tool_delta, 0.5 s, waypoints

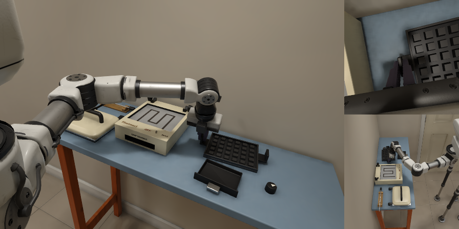R 150 439 647, 12 94 32, 93 0 -36, 8. Base. Camera 471, 4 48 88, 100 -8 0

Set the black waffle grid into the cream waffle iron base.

R545398386499500502492 B500500500
